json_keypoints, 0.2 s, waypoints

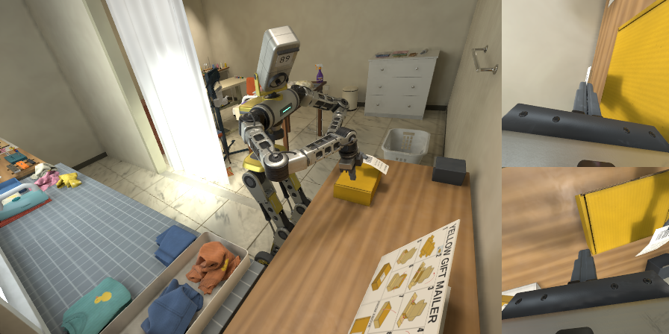R 467 -109 163, 13 21 -97, -1 98 21, 0. L 467 80 150, 92 -33 -19, -21 0 -98, 0. Base. Camera 677 -975 773, -56 64 -52, 80 58 -15
{"right": {"points": [451.3, -134.0, 278.9, 467.6, -119.1, 160.6, 467.4, -99.6, 164.7]}, "left": {"points": [355.7, 119.7, 173.6, 464.6, 80.4, 140.4, 468.7, 80.4, 160.0]}, "base": [0.0, 0.0, 0.000]}

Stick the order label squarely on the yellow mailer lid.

{"right": {"points": [451.8, -130.8, 278.9, 468.5, -116.5, 160.5, 468.2, -96.7, 164.6]}, "left": {"points": [313.1, 79.5, 164.4, 422.1, 40.2, 131.5, 426.2, 40.3, 151.1]}}
